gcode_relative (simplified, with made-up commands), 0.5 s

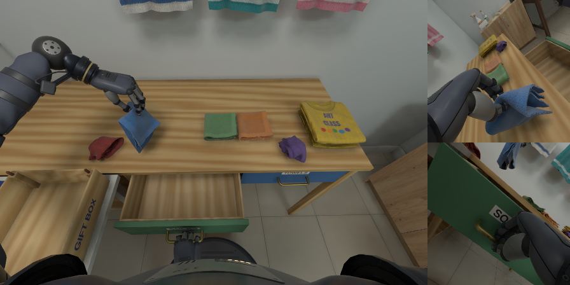R 197 102 670, 49 8 -87, 86 13 50, 0, tips 15 40 124, 22 55 125, 5 53 125, -13 53 122, -27 52 108. L 527 247 962, 0 -17 -98, -1 98 -17, 6, tips 17 -34 124, 23 -56 125, 5 -55 126, -13 -49 122, -28 -50 109. Base. Head 0 54. Camera 124 0 1354, 58 0 -81, 0 -100 0

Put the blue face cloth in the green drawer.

T1 G91 G1 X-26.4 Y-0.1 Z0.0 A0.0 B1.4 C0.0 S0.0
T2 G91 G1 X0.0 Y0.0 Z0.0 A0.0 B0.0 C0.0 S0.3
